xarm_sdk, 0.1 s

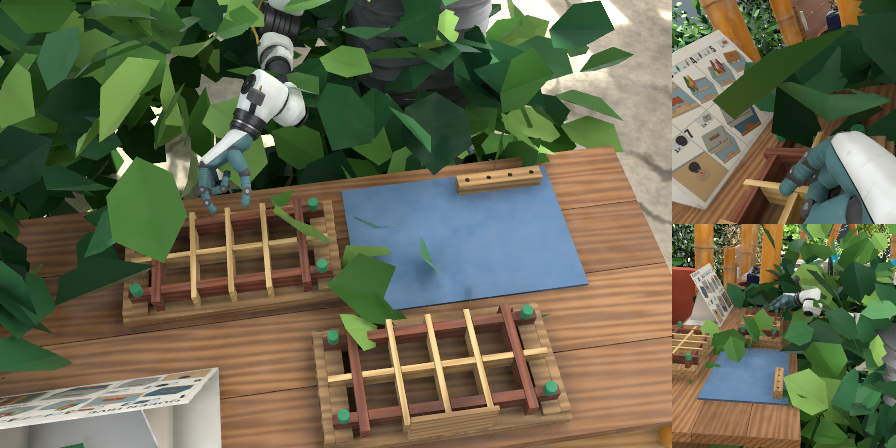R 566 -476 146, 85 7 -53, 10 -99 3, 29, tips 15 16 125, 15 77 125, 6 44 74, -10 41 66, -21 39 59. Base. Camera 1308 -338 1172, -54 4 -84, 13 99 -4
arm.set_servo_cartesian([566.0, -476.4, 145.8, 176.2, -58.1, 8.9])
arm.set_gripper_position(257)
arm.move_thumb(15.1, 16.3, 124.7)
arm.move_index(15.3, 76.9, 125.4)
arm.move_middle(5.9, 43.6, 74.0)
arm.move_ring(-9.8, 40.8, 65.6)
arm.move_little(-21.0, 39.2, 59.4)
base.move(0.0, 0.0, 0.0)

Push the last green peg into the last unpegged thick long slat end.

arm.set_servo_cartesian([576.1, -415.8, 151.5, 176.5, -59.9, 0.1])
arm.set_gripper_position(253)
arm.move_thumb(15.8, 16.5, 124.6)
arm.move_index(15.3, 77.3, 125.3)
arm.move_middle(5.8, 44.0, 73.7)
arm.move_ring(-9.8, 40.7, 65.3)
arm.move_little(-20.7, 39.3, 59.5)
